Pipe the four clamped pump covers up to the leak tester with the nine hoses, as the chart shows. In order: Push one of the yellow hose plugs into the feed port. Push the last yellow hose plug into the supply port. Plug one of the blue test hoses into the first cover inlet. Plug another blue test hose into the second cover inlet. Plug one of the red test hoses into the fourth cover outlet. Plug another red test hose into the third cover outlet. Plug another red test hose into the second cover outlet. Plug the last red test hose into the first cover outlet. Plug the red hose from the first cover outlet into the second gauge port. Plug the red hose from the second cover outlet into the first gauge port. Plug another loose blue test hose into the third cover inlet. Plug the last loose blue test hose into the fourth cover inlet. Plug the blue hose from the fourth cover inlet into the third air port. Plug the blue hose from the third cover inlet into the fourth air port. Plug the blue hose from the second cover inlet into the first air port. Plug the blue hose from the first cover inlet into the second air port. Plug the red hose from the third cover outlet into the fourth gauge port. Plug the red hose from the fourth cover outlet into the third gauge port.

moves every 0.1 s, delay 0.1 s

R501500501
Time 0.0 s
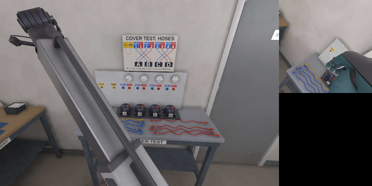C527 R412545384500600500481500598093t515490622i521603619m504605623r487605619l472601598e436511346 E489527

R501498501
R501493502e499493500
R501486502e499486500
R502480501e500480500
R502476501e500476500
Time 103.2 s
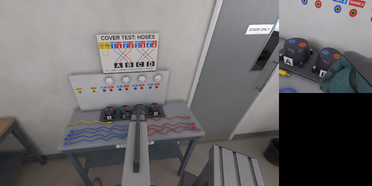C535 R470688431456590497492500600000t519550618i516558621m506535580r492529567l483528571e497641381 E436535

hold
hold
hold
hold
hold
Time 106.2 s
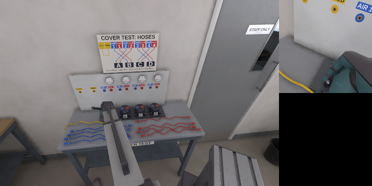C535 R416686432464593492486503599006t515530622i516565622m506536586r492531578l482532570e454637386 E436535

R448497501501500500500
R448497501502500500500
R448499501502500500500
R450502500502500500500
R454506499501501499500
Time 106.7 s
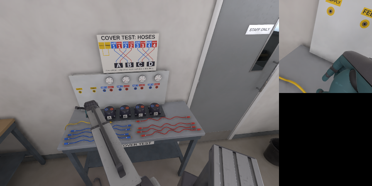C535 R391684433465593494486501599005t515530622i516565622m506536586r492531578l482532570e430636388 E436535

R458511497
R462515496
R470513496500500500500
R478509498
R488505499
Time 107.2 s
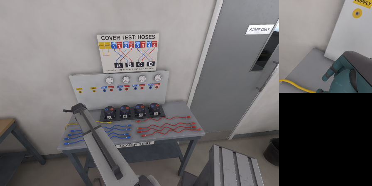C535 R370690431466594495487501599005t515530622i516565622m506536586r492531578l482532570e411641387 E436535

R496502500500501500500
hold
hold
R497509500
R494517499
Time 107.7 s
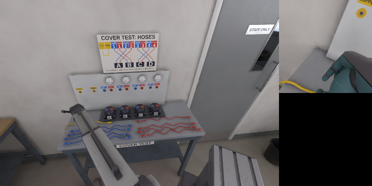C535 R368691431466594495488500599005t515530622i516565622m506536586r492531578l482532570e408642387 E436535

R492520499
R493517499
R496511500
hold
hold
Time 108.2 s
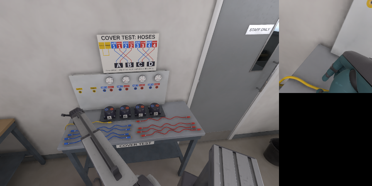C535 R365700430466594495488500599005t515530622i516565622m506536586r492531578l482532570e405649387 E436535

hold
hold
R497507500
R494514500
R494516500
R496515500
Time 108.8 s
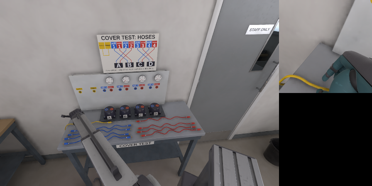C535 R363703430466594495488501599005t515530622i516565622m506536586r492531578l482532570e404652387 E436535

R498512500
R499510500
R500506500
hold
hold
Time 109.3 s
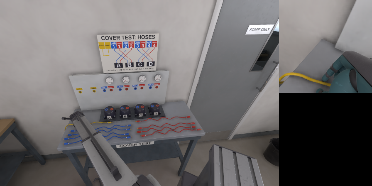C535 R363708430466594495488500599005t515531622i516565622m506536586r492531578l482532570e403656388 E436535

hold
hold
hold
hold
hold
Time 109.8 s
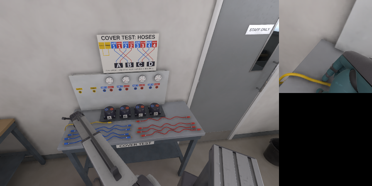C535 R363708430466594495488501599005t515531622i516565622m506536586r492531578l482532570e403656388 E436535

hold
hold
Ri504490499
Rt500503500i504483495
Rt502519496
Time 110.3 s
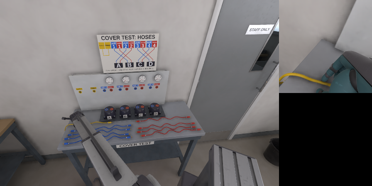C535 R363708430466594495488501599004t515531622i517563622m506536586r492531578l482532570e403656388 E436535

Ri502492497
Rt502515496i501493496
Ri500492496
hold
Ri499491495
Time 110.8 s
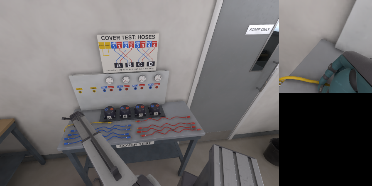C535 R363708430466594495488501599000t516541621i521550618m506537587r492531578l482532570e403657387 E436535

hold
Ri500491495
Ri500490495
Ri500490494
hold
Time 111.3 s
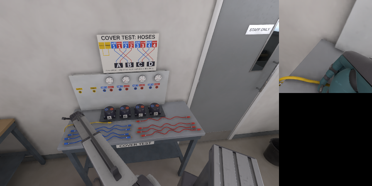C535 R363708430466594495488500599000t516540621i518549617m506537586r492531578l482532570e403657387 E436535

hold
hold
hold
hold
hold
